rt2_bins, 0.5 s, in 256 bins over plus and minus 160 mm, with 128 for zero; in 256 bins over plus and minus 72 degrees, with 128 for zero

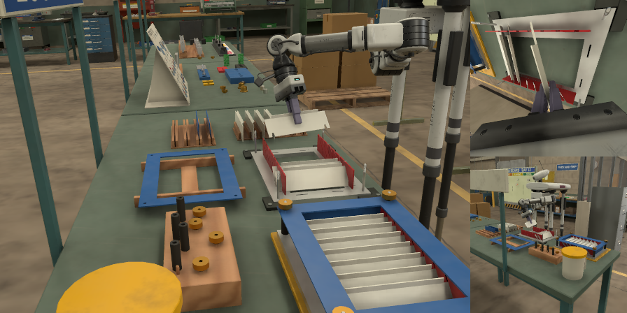R 648 305 125, -12 45 -89, 23 -85 -47, 6. Base. Camera 960 1506 488, -10 -93 -36, -99 12 -3

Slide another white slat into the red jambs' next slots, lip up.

0 132 178 116 140 131 105 255 128 128 128
